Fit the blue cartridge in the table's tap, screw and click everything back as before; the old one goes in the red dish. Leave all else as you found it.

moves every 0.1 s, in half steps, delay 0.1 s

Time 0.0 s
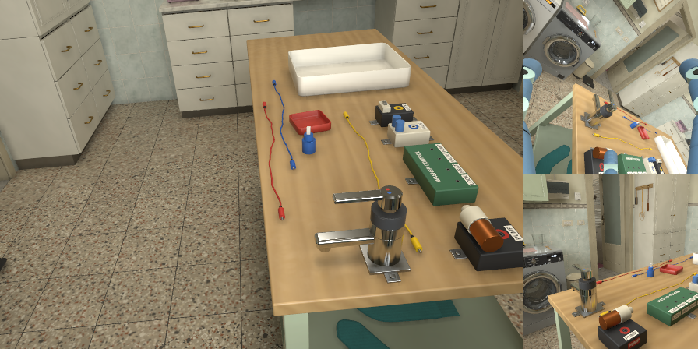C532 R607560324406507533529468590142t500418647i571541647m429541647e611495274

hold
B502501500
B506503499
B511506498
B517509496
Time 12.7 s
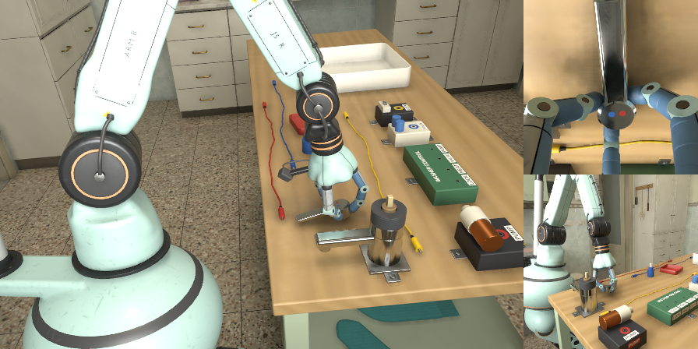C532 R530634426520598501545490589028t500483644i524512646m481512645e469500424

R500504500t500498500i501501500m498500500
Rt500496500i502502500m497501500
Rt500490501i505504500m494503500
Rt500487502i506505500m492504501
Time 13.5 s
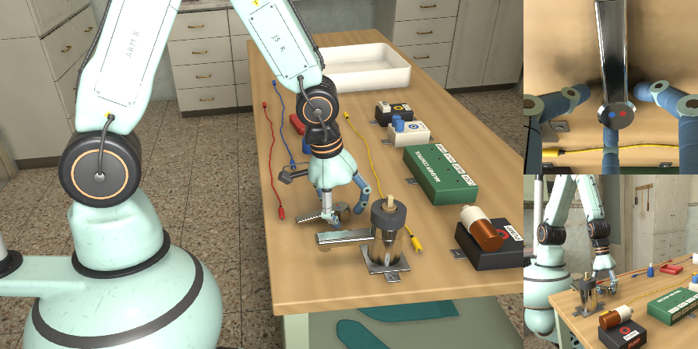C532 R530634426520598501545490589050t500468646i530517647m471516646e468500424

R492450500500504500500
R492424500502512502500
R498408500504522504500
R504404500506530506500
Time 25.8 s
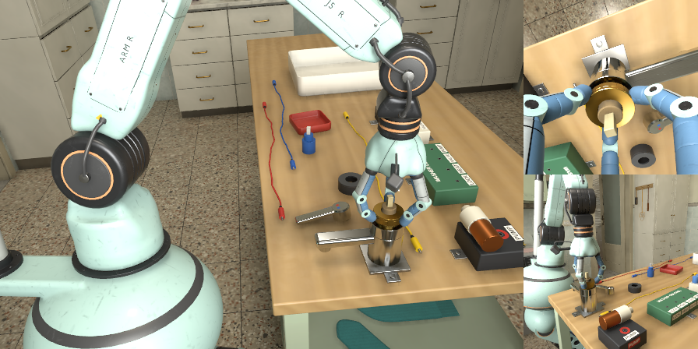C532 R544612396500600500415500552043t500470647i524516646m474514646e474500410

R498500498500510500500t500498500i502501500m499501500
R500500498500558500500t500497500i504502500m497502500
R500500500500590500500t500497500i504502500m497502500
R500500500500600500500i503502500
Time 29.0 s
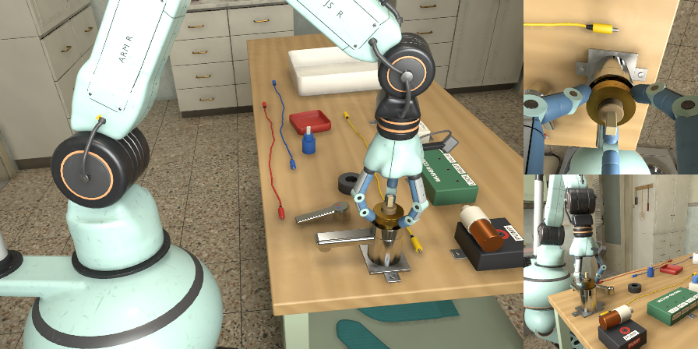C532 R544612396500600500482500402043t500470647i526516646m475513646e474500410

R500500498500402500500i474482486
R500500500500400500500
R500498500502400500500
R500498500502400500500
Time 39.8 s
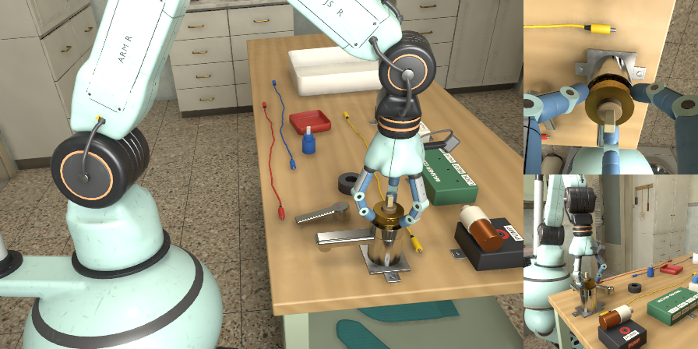C532 R544611396500600500462500407044t500468646i526515646m475515646e473500410

R500500500500440500500i474485486
R500500500500410500500m525485486
R500498500500400500500
R498498500500400500500
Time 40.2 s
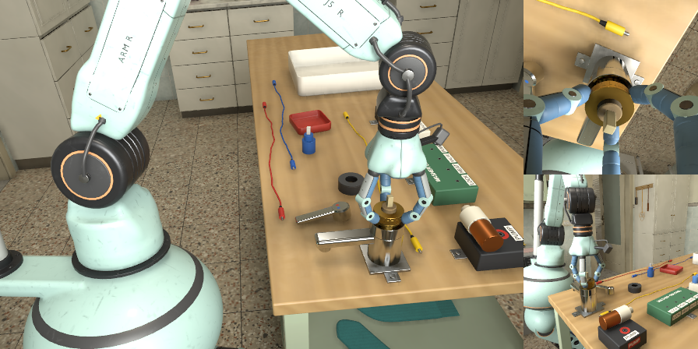C532 R544611396500600500520500402043t500469646i525515646m476515646e474500410

R498498500502400500500
R498498500502398500500
R498498500500400500500
R498498500500402500500
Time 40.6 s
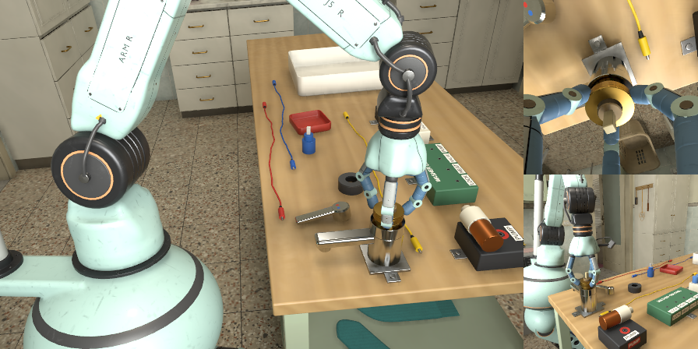C532 R544611396500600500583500444043t500469646i525515646m476515646e473500410

R496498500500400500500
R496498500500400500500
R496498500500400502500
R496498498500398502500
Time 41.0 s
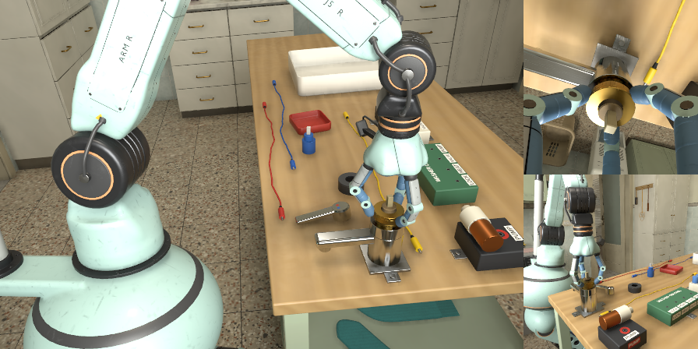C532 R544611396500600500600500506043t500470646i525516646m476515646e473500410

R496498498500398500500
R496498498502400500500
R498498498500398500500
R498498498500398500500
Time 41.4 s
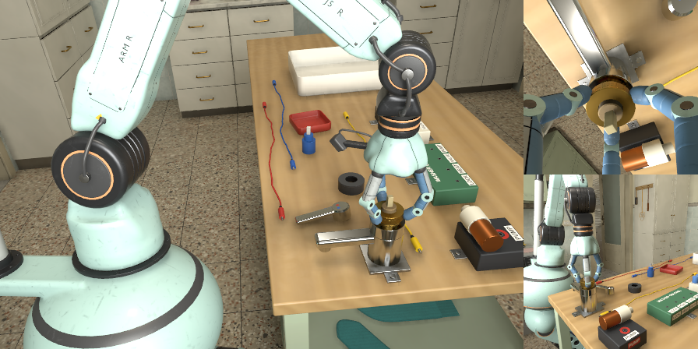C532 R544611396500600500559500580043t500470645i525516646m475516646e473500410

R498498498500400500500
R498498498500398500500
R498498498500398500500
R498498498500400500500
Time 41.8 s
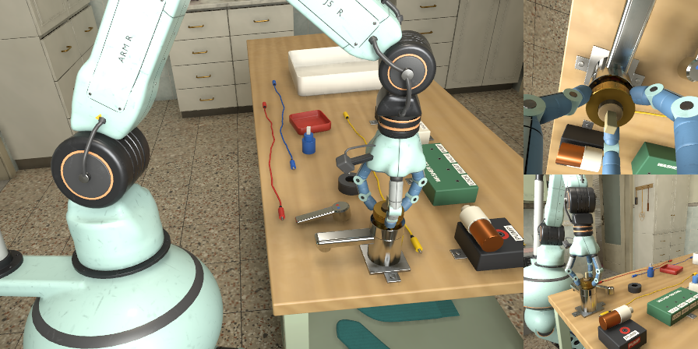C532 R544611396500600500487500599043t500470646i524516646m475515646e473500410

R498498498500400500500
R498498498500398500500
R498498498500400500500
R500496498500418500500
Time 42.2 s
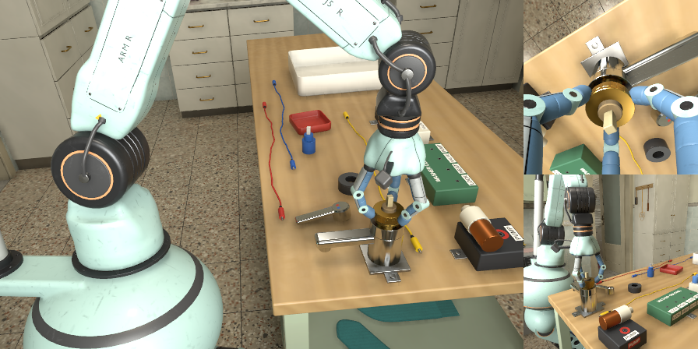C532 R544611396500600500422500562043t500470646i524516646m475515646e473500410

R500492498500460500500
R500492498500490500500
hold
hold
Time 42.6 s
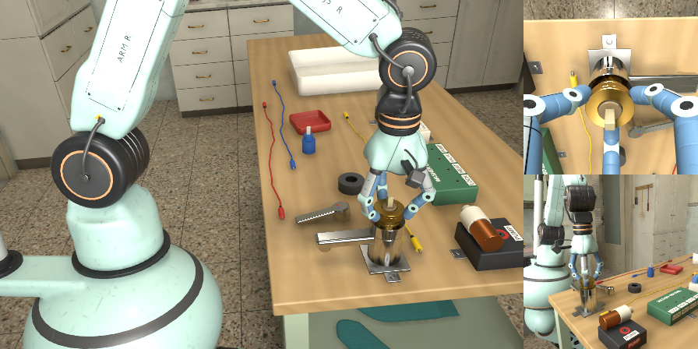C532 R544610396500600500412500547043t500470646i524515646m475515646e473500410

R500484500
R500466500
R498450500
R496442504
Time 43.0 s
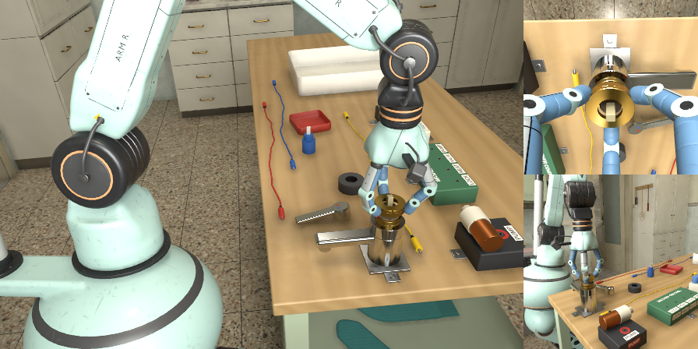C532 R544603396500600500412500547043t500470646i525515646m475515646e470498410

R485444531500508500500
R468456561500518500500
R455476580500524502500
R451492590500526502500
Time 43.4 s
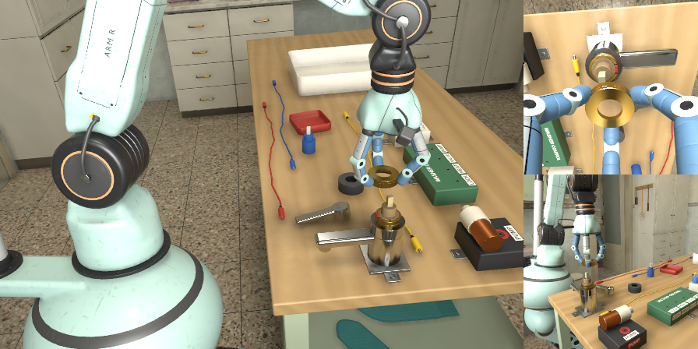C532 R539594405501600500417501555043t500470646i525515646m475515646e459494414

R449500592500528500500
R449500592500528500500
R447500594502528502500
R449502594502528502500
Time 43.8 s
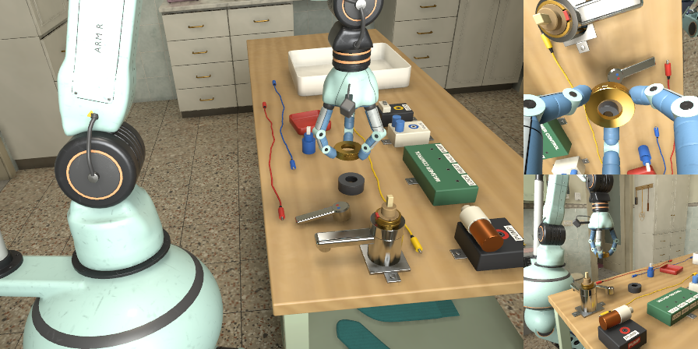C532 R526594428500600499432501573043t500470646i525515646m475515646e449492419

R449504594502528500500
R451510590502526500500
R457538579500522502500
R468568559500516502500m526485486
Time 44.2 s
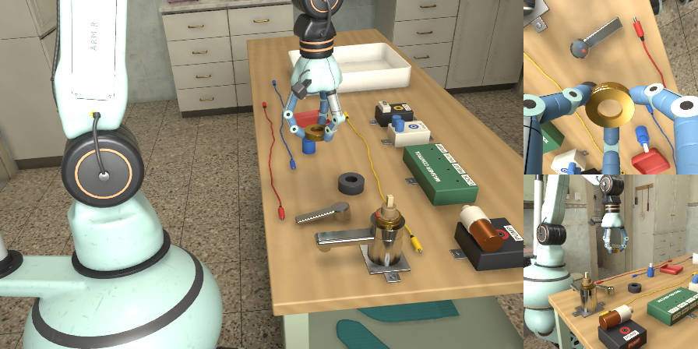C532 R515598447500600499447501585043t500470646i525515646m475515646e445492422

R485592531502510500500
R494604512
R498606500
R500600500
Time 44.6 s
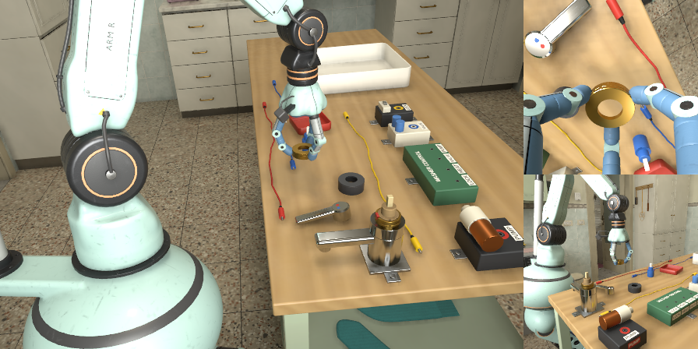C532 R513616452500600500451500587043t500470646i525515646m475516646e455496428

R500582498
R500560498
R500538500
R500526500t500515495i481488491m520488491
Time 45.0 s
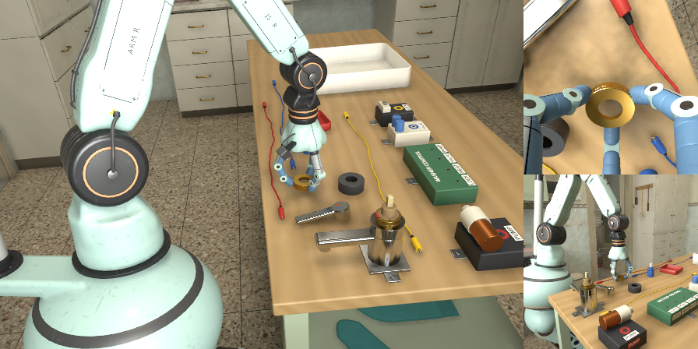C532 R513634452500600500451500587043t500470646i525515646m475516646e464502434

R500514500t500505499i493496498m507496498
R500506500t500499500i501500500m499500500
Rt500497499i502502500m497502500
Rt500496499i503502500m496503500
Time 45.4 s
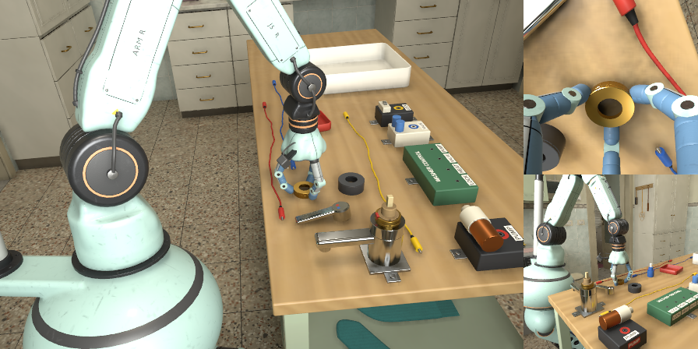C532 R513635452500600500451500587047t500467646i526516646m474516646e465502434

Ri503502500m497502500
Rt500499500
R498498500t500501501i503502501m497502501
R498480500t500501500i503502501m497502501
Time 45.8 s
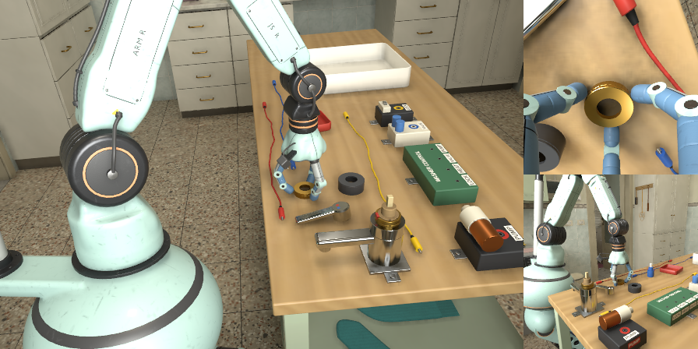C532 R513636452500600500451500587051t500465645i528517645m473517645e465502434

R500454500500502500500i503502500m497502500
R500424500500514500500t500499500m498501500
R500404500500530500500i501500500m498500500
R502396500500542500500t500498501
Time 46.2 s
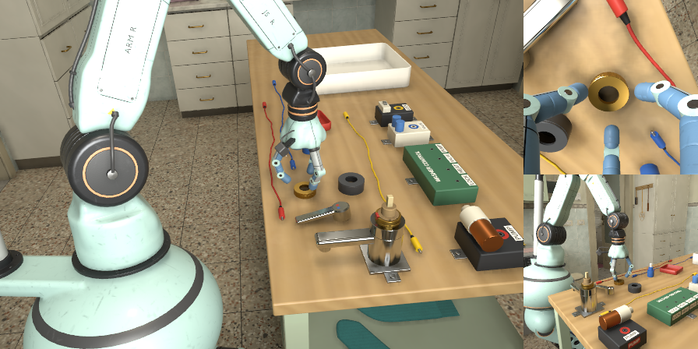C532 R513620452501600500462500592056t500465646i531519646m469519646e455496428

R502398498500552502500t500504501i496497501m503497501
R508408486498558502500t500510501i491494501m509494501
R517422471498564502500t500502500i499499500m501499500
R528448453500566500500t500513495i483490493m517490493
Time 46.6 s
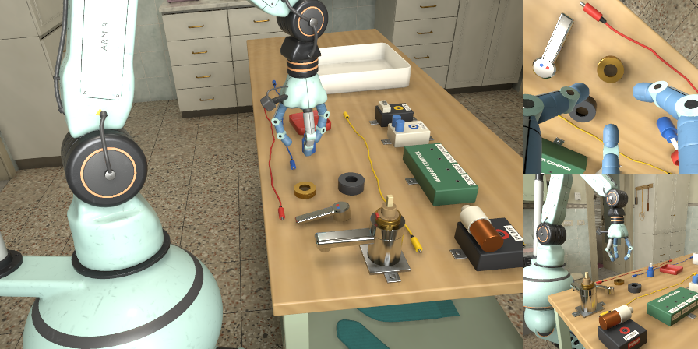C532 R514602449500600500498500600044t500471647i526515647m473515647e445492422

R536472439500566500500t500504500i496498500m504498500
R541490429498564500500t500516494i481489491m519489491
R543498423498564500500t500529484i467481475m533481475
R543500419500566500500t500496502i505503503m495503503
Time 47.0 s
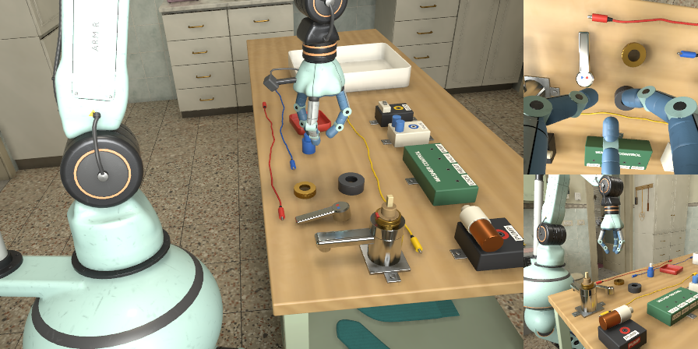C532 R523596433500600500552500585000t500490639i506503637m494503637e448492420

R543500419500566500500
R543502421498566500500
R545502424498564500500i508505503
R545502420498564500500t500499500
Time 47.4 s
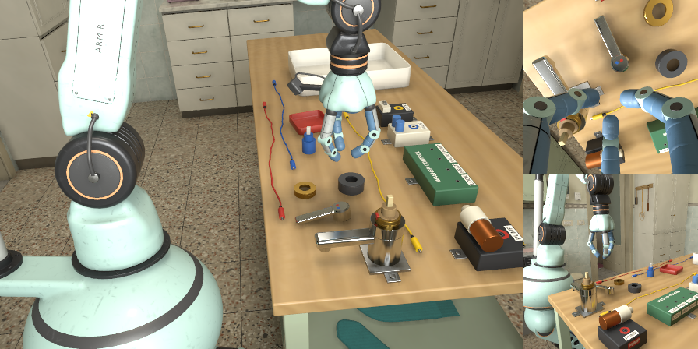C532 R533596416500600501587500550032t500476647i521512647m479512646e456494416

R545502418498566500500
R543508421498564500500t500499500
R539518429498558498500
R524542455498538498500
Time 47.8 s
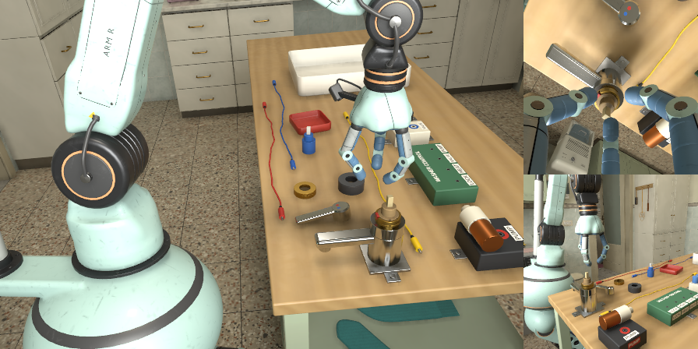C532 R543598398500600501600500503034t500475646i522513647m478513647e466497411

R509560482498516500500t500505500i495497500m504497500
R502554498
R500538500t500505500i495497500m505497500
R500520500t500505500i495497500m505498500
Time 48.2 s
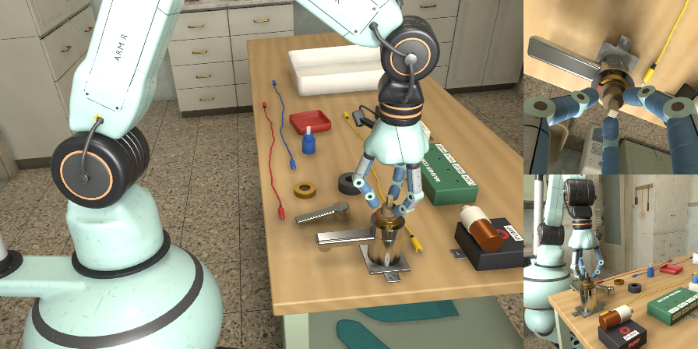C532 R544608396499600500600501496026t500479647i518510647m481510647e472499410

R498508500t500505500i499500500m505498500
Rt500505500m505497500
R500502500t500506497i490494495m509495495
Rt500505497m508495495
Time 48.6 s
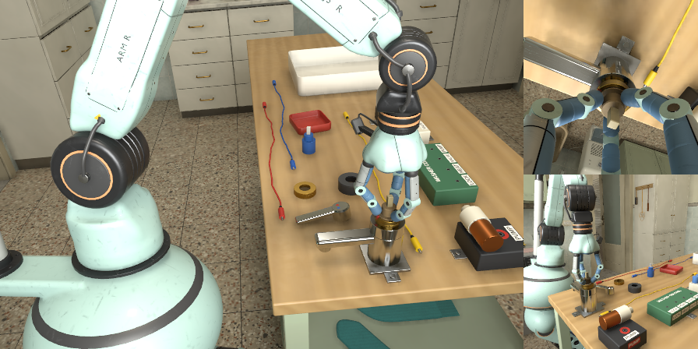C532 R544610396500600500600500496022t500483647i518511647m484510648e473500410

hold
Rt500506497i489493495m509495495
Rt500507497i488493495m511494495
R500498500t500507497i487493494m512494494
R498484500t500508496i486492493m513493493
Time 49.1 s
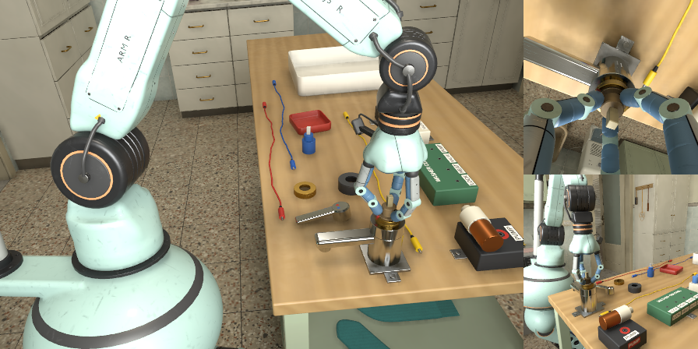C532 R544610396500600500600500496021t500483646i517510647m483509647e473500410

R498468500t500509496i485492492m514493492
R500456500t500509496i485491492m514493493
R498454500t500505498i489494494m510495495
R500450500t500504498i490496495m508497496
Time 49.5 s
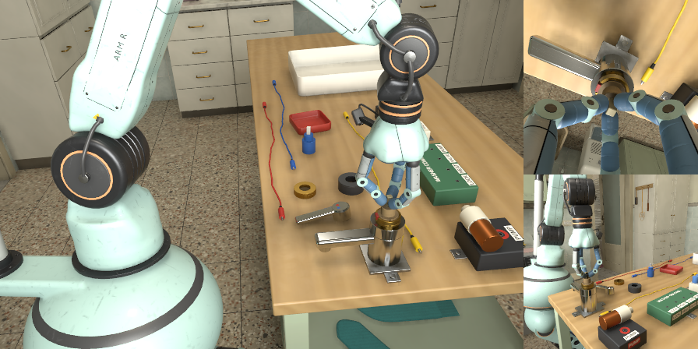C532 R544603396500600500600500496005t500490643i511504644m490504643e469498410

R498448506502498500500t500503499i492497496m507497497
R491454538504492494500t500504499i493497497m507497497
R479464571506484488500t500497504i503502504m497503504
R473476591507480484500t500498504m498502504
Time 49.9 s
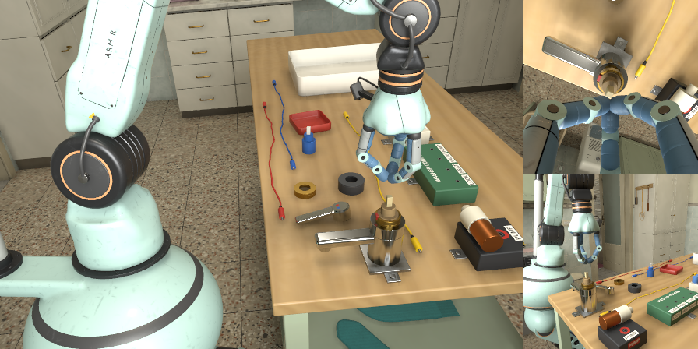C532 R542592404505600503600495503000t500491644i507504644m493504643e460494413

R473488595507480484500t500500503i501501503m499501503
R473492593507480484500t500503501i498499501m502499501
R482494557506486490500t500505500i497498500m504498500
R493498518t500505500i496498500m504498500
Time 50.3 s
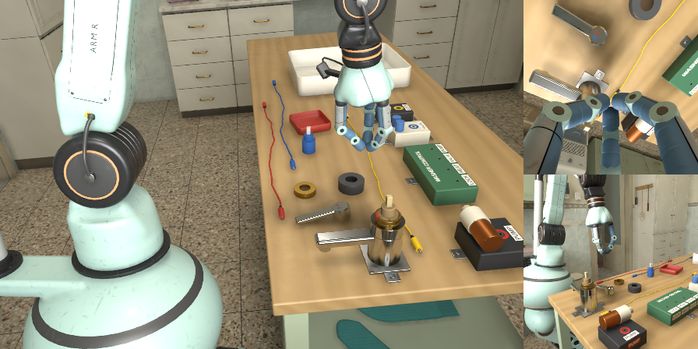C532 R536589422515599508598484516001t500492647i508504647m493504647e448492416

R502502500502500500500t500503498i497498498m503498498
Rt500505497i494497497m505496497
Rt500505497m506496497
hold
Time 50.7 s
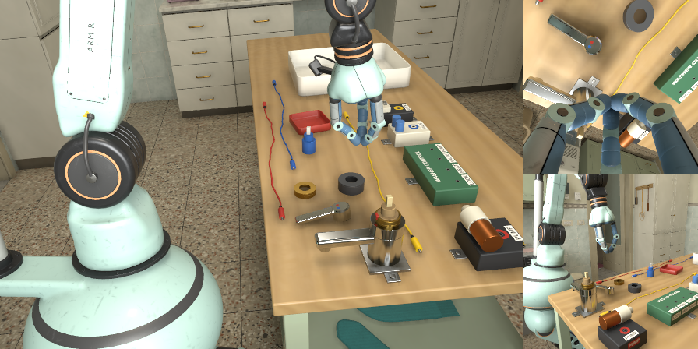C532 R536590422515599509597484516000t500493647i507504647m494504647e448492416

R502500492500502502500t500502499i498499498m502498498
R505502482498504504500t500492500i506503500m494503500
R509504468498508506500t500484500i513508500m486508500
R514506456498512508500t500483500i514508500m485508500
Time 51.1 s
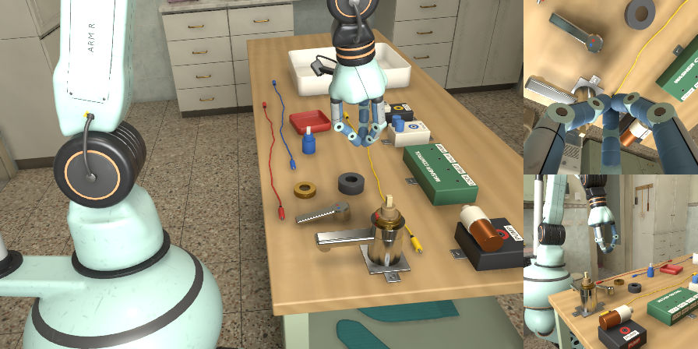C532 R537590419513599507598486514005t500489647i509505646m491505646e451492416

R518506447496514508500m489506500
R518508439496516510500
R518510437496516512500
R518512439494516512500
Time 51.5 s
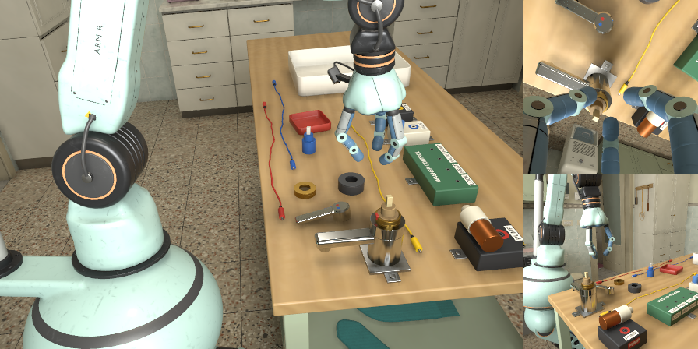C532 R541591407506600504600494503034t500474647i521512646m478512647e459494413

R516526449494514508500
R513544460496512506500
R507552474
R502552490498502502500
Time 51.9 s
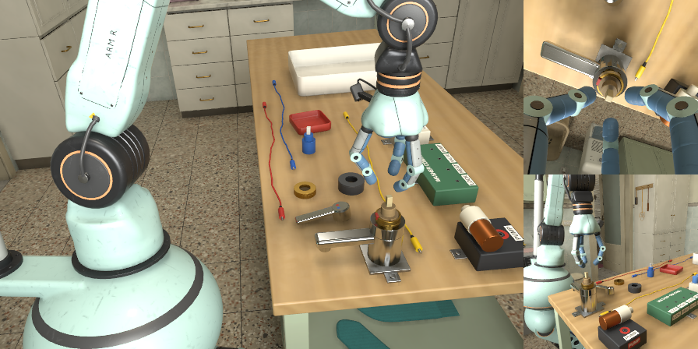C532 R544599396500600501600500493035t500474647i522512646m478513647e468497410

R500544500
R500536502t500503500i499499500m502499500
R500526500t500506500i496498500m504498500
R500518500m504498500
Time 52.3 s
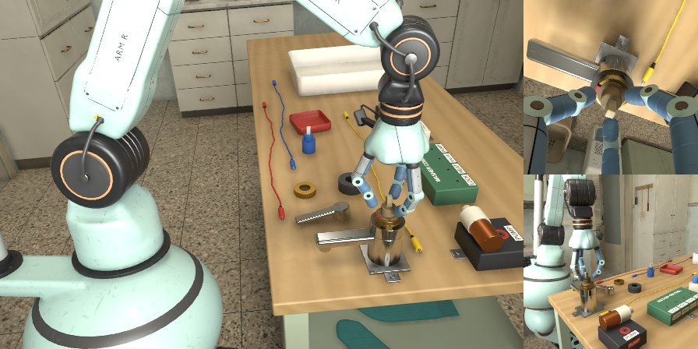C532 R544608396500600500600500493031t500477647i521512646m479512647e472499410

R498512500t500506500i496498500m504497500
R498506500t500505500i496498500m504497500
R500502500t500505500i496498500m505497500
Rt500500499i496498500
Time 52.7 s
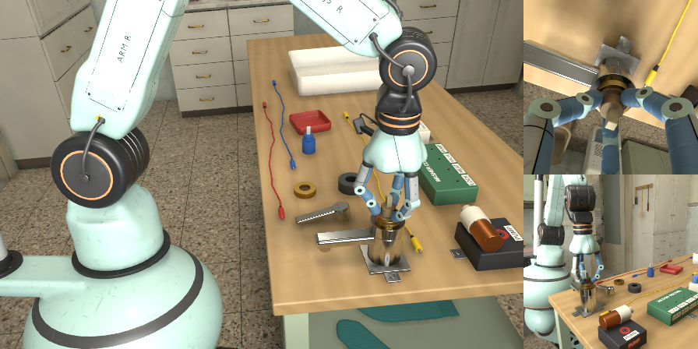C532 R544610396500600500600500493022t500482648i517510647m483509647e473500410

Rt500513493i485491492m516491491
Rt500531480i466480472m535480471
Rt500543465i454474447m547474446
Rt500545462i453473443m548473441
hold
R500496500
R500490500
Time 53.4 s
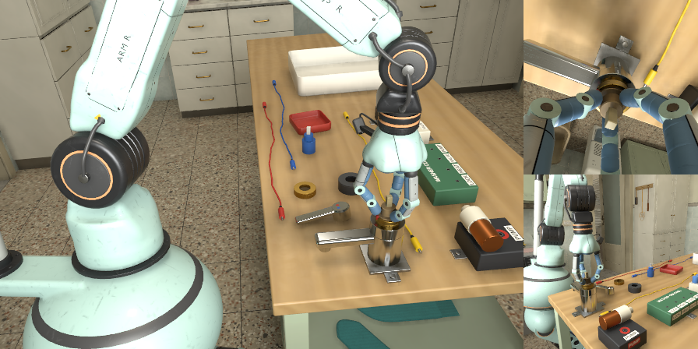C532 R544610396500600500600500493022t500482647i517510647m483509647e473500410

R500482500
R500476500
R498470500t500539466m548473440
R498462500500500500500t500539467i455474447
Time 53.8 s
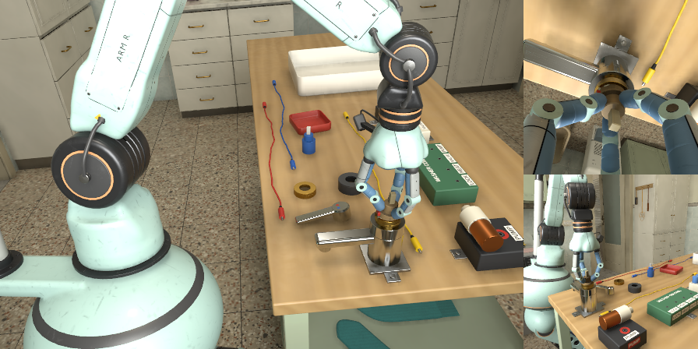C532 R544606396500600500600500493017t500487644i515509645m483510648e471499410

R498452502
R498456502
R500466500
R498484500
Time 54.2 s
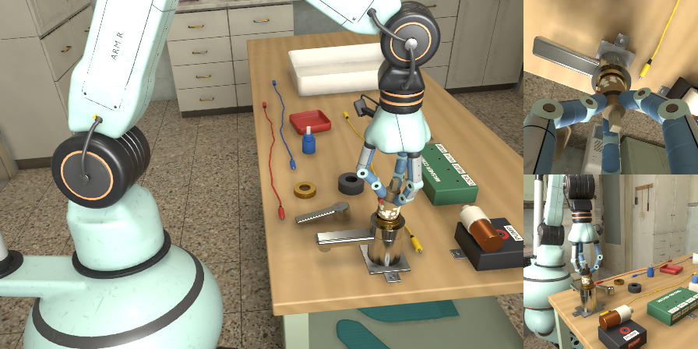C532 R544598396501600500600499493017t500488644i515509645m483510648e467497410

R500504500
hold
hold
R500484502t500534474i458475456m545474450
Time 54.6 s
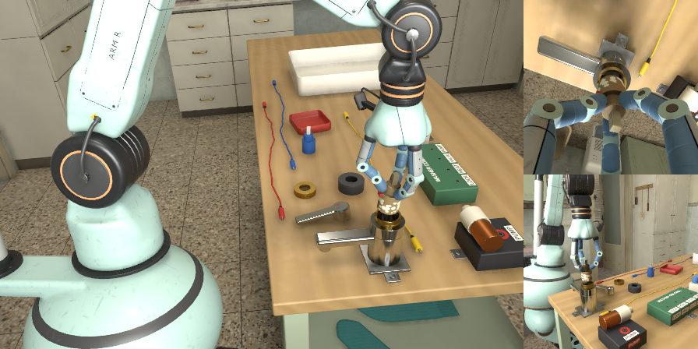C532 R544599396500600500600500493017t500488644i515509645m483510648e467497410

R500464504t500532477i460477461m543475455
R493460524502494496500t500530480i462478466m541476460
R484466551504488492500t500528481i464479468m540477463
R477476575506484488500t500527482i465479470m539478465
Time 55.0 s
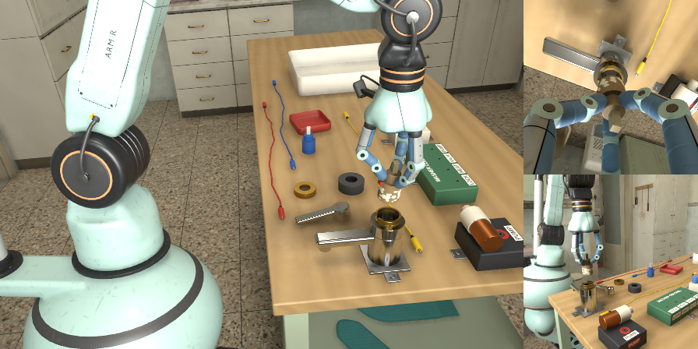C532 R543592400502600501600498496017t500487644i515509645m483510648e461495412

R473486589509480484500t500526483i466480471m538478466
R471492597509478482500i467480472m537479467
R471494599507476482500t500526484i467480473m537479468
R470494601507476482500t500525484
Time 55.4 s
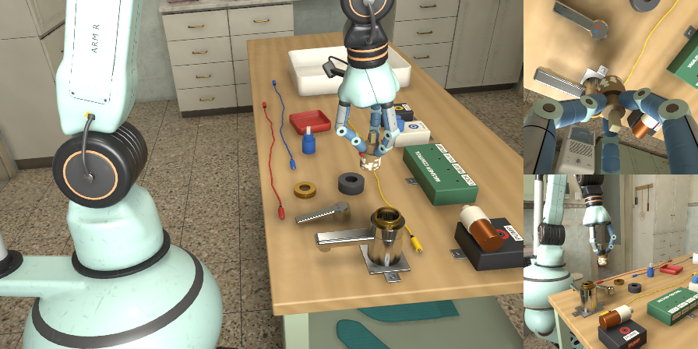C532 R537589423515599508598484513017t500487644i515509645m483510648e448491416

R471496599507478484500m536479469
R471498597505478484500i468481474
R471498599505478484500
R470500601504478486500
